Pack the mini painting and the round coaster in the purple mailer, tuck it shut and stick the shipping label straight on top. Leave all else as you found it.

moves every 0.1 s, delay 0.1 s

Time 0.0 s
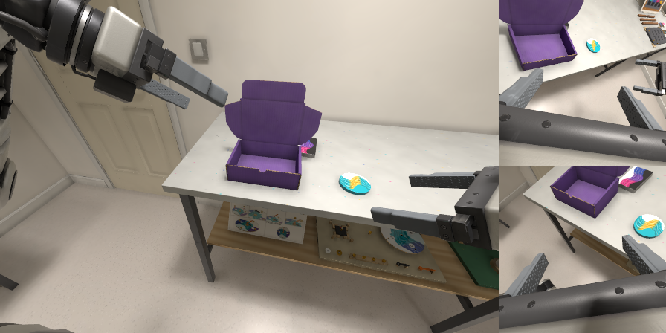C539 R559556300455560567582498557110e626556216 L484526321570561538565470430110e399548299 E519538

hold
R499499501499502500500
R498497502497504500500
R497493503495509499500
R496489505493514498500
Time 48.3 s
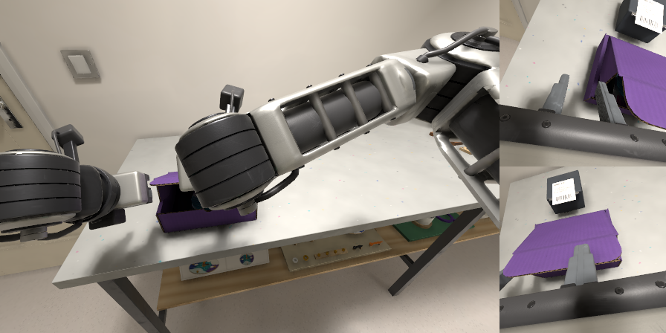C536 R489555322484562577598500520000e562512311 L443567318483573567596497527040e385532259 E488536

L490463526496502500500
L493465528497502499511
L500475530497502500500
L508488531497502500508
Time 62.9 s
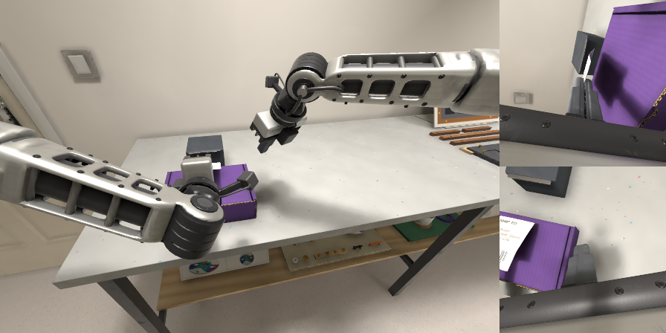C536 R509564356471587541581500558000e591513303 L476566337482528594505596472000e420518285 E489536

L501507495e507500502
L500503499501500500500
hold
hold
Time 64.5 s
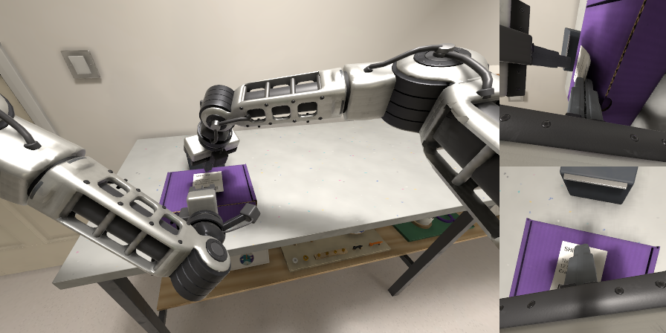C536 R472577352471587540581500558000e558516312 L476578333482526595505597474000e431518289 E489536

R499510500
R500506500
hold
L500500500
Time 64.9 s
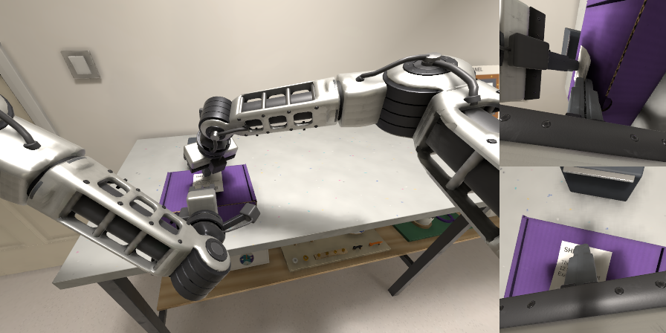C536 R472580352471586541581500558000e556518313 L476578333482526595505597474000e431518289 E489536

hold
hold
L500499500500500500510
L500498500500500500513
L500497500
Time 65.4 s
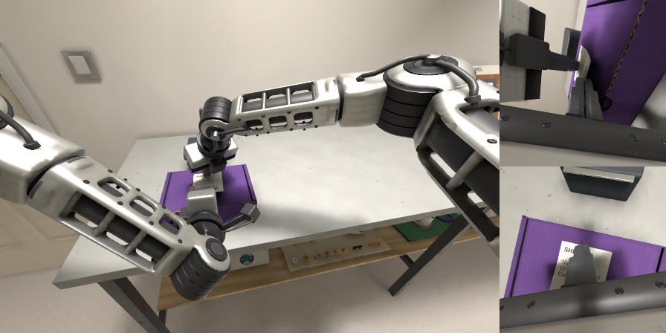C536 R472580352471586541581500558000e557518313 L476578333482526595505597474002e431518289 E489536

L500497499
L501497495
L500496490
L496495484499500500500e503489497
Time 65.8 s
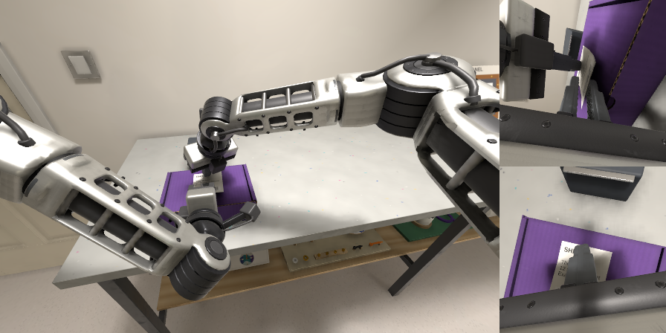C536 R472580352471586541581500558000e557518313 L476577332482526595505596474013e430517289 E489536

L487494481497500500500e497480493
R501500500 L472494485494500499500e477477486
R501497498 L457495491492499498507e456476477
R502494491e503491498 L450494498491500498500e446477466
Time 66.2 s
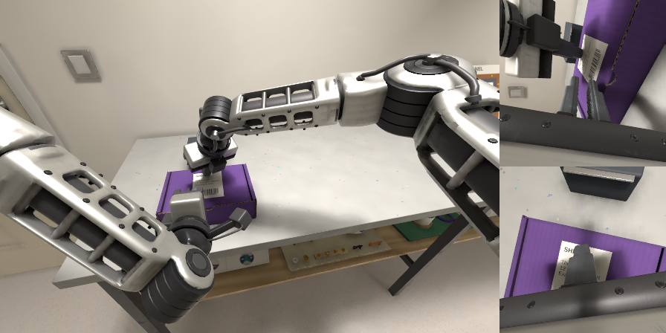C536 R472579352471586541581500558000e556518313 L470574325483531594505595470013e426510285 E488536

R503494483 L450493504490500499514e443480459
R504498481 L451493508490500498500e438495452
R503505483 L452494511490500498509e438511449
R502508490 L455494512491500498500e448518451
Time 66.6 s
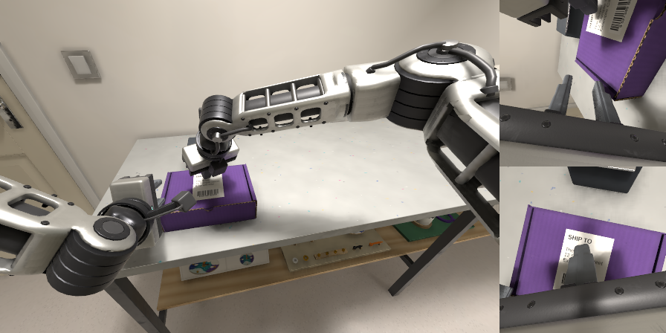C536 R473578346471586541581500558000e559515312 L449571326484544588508590457031e402503268 E489535

R501507496 L461493510493500499500e462518458
L475495506495500500500e479513474
L488498503e491509489
R500500500 Le497505497
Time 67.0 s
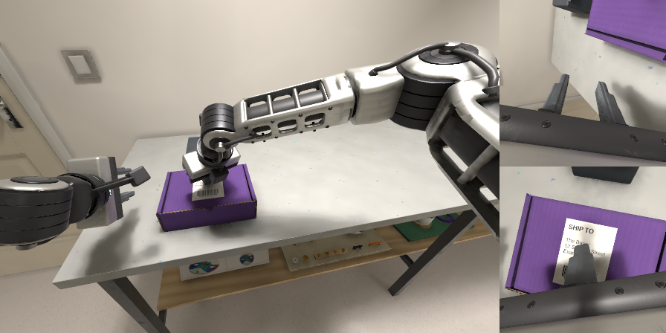C536 R474580344471586541581500558000e559515312 L433569330485554583510584447040e385510251 E489536

R500496498
R502494490
R503494483
R504499481
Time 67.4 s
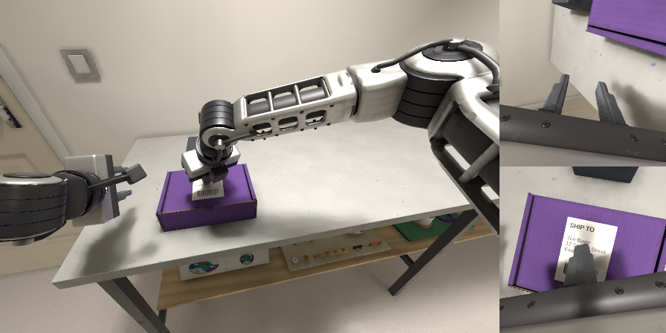C536 R474578342471587541581500558000e560514312 L432569330485554583510584447040e384511250 E489536

R503504483
R502507490
R501508497
R500506500
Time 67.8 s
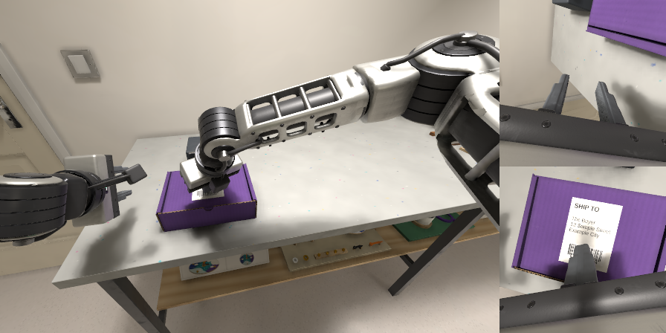C536 R475579335471586541581500558000e561513311 L432569330485554583510584447040e384511250 E489536

hold
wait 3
R500496500
R502488500500500500510
R510477502500500500507
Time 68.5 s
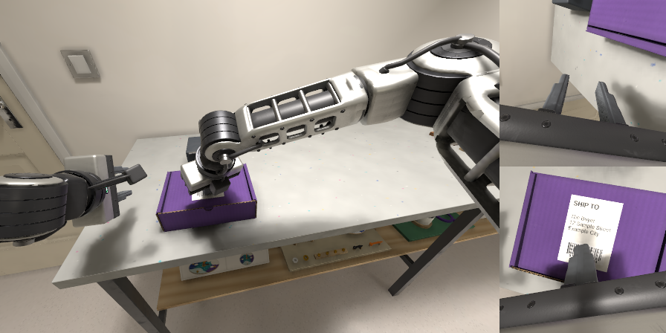C536 R475580335471586541581500558000e561513312 L432569330485554583510584447040e384511250 E489536

R520472502500500500513
R531472503e532486490
R540475504500500500511e540489487
R545477505e544494484
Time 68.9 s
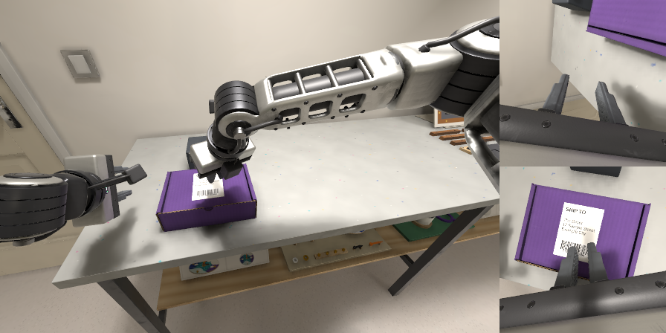C536 R483569336471586541581500558015e570508308 L432569330485554583510584447040e384511250 E489536

R546479505499500499511e544498482
R544480505e541501481
R540482505500500500503e536502481
R530486504
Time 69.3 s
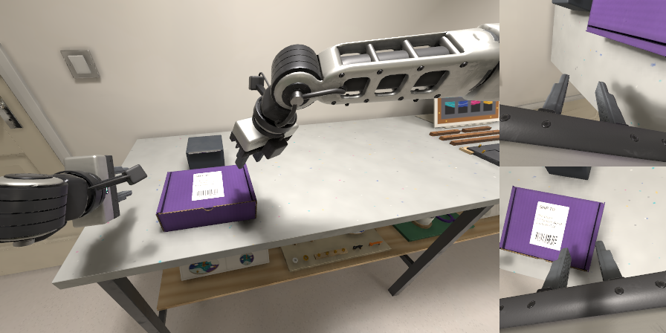C536 R500560338471587541581500558037e589507301 L432569330485554583510584447040e384511250 E489536

R520492502
R510496501
hold
hold
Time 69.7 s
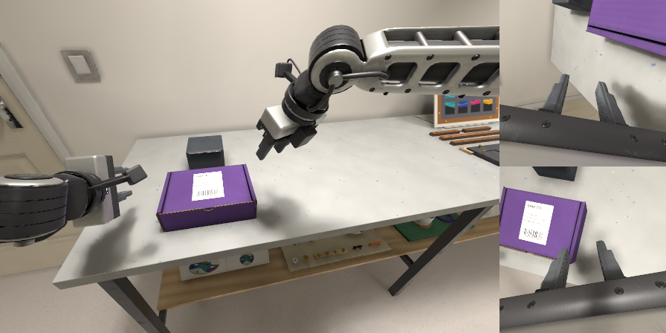C536 R512555339471586541581500558040e598508296 L432569330485554583510584447040e384511250 E489536

hold
hold
hold
hold
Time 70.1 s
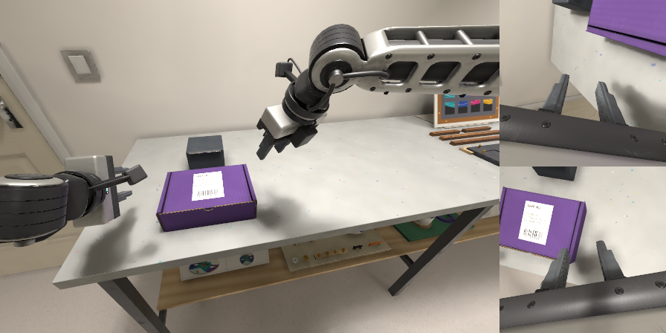C536 R512555339471587541581500558040e598508296 L432569330485554583510584447040e384511250 E489536

hold
hold
hold
hold
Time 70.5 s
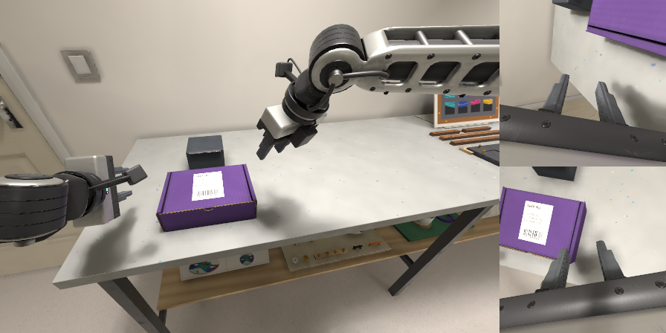C536 R512555339471587541582500558040e598508296 L432569330485554583510584447040e384511250 E489536

done
